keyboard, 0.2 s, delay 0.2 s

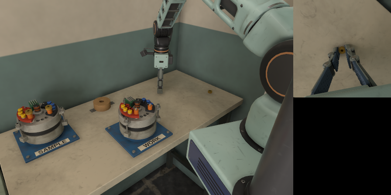R 64 490 900, 0 100 -1, 4 1 100, 18. Base. Camera 513, 0 52 86, 100 0 0

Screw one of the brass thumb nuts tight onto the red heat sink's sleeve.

> a1 r16 s4 q1 x18
